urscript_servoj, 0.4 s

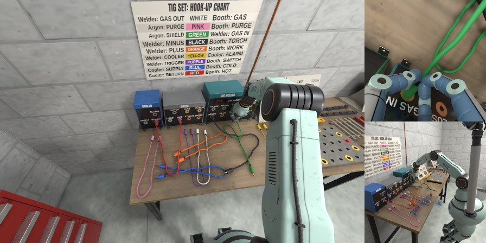R joints 22 47 69 10 48 -119, 617 -227 68, 19 1 -98, -3 100 1, 0, tips 0 -14 146, 1 1 145, -8 3 143. Torso joints 283. Base. Head -8 46. Camera 52 199 685, 69 -10 -72, -14 -99 0
servoj([0.3766, 0.8183, 1.2038, 0.1753, 0.8317, -2.0780])
rq_move(254)
set_thumb([0.000, -0.014, 0.146])
set_index([0.001, 0.001, 0.145])
set_middle([-0.008, 0.003, 0.143])
set_torso([0.283])
set_base([0.000, 0.000, 0.0000])
set_head([-0.1376, 0.8032])

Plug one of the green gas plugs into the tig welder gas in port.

servoj([0.3777, 0.8070, 1.2234, 0.1780, 0.8198, -2.0836])
rq_move(255)
set_thumb([0.000, -0.009, 0.142])
set_index([0.001, 0.001, 0.140])
set_middle([-0.005, 0.003, 0.140])
